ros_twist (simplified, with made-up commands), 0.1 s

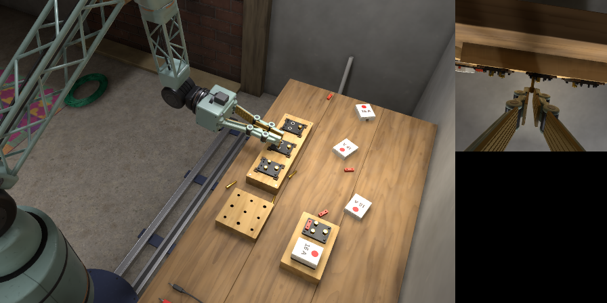R 653 -446 88, 1 -99 -12, 100 1 0, 9. Base. Camera -80 -690 886, 58 32 -75, 48 -88 0

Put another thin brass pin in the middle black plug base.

twist: {linear: {x: 0.000, y: -0.001, z: -0.042}, angular: {x: 0.00, y: 0.00, z: 0.00}}
gripper: {position: 0.000}
cmd_vel: {linear: {x: 0.000, y: 0.000}, angular: {z: 0.00}}
